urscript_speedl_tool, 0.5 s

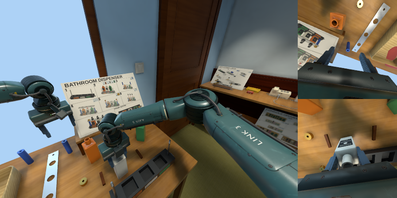R -137 447 273, 1 100 0, 76 -1 65, 52. L -385 315 330, -14 98 14, -66 1 -75, 78. Base. Camera 546, 0 46 89, 100 0 0

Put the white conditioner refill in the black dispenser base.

speedl(in_tool([-0.003, 0.004, -0.079, 0.00, 0.00, -0.07]), a=5) # right
rq_move(158) # right
speedl(in_tool([0.043, -0.052, 0.022, 0.00, -0.04, 0.00]), a=5) # left
rq_move(74) # left
set_base([0.000, 0.000, 0.000])
